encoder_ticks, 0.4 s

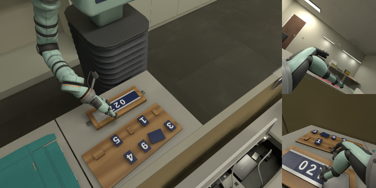R joints -11 14 4 117 62 -71 30, 369 -223 48, 3 54 -84, 100 -7 -1, 31, tips 13 9 91, 13 70 92, 5 37 62. L joints -25 124 15 132 108 57 44, 464 229 489, 44 -90 3, -85 -42 -30, 81, tips 13 10 103, 18 -89 104, 3 -89 105. Torso joints 257. Base. Camera 824 -426 798, -48 37 -80, 60 80 0
1925,2202,2095,3378,2752,1237,2385,31,13,9,91,13,70,92,5,37,62,1766,3459,2216,3547,3279,2699,2553,81,13,10,103,18,-89,104,3,-89,105,257,0,0,2048

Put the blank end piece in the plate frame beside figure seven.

2106,2196,2050,3244,2645,1263,2512,31,13,9,91,13,70,92,5,36,62,1770,3456,2214,3549,3280,2696,2552,81,13,10,103,18,-89,104,3,-89,105,257,0,0,2048
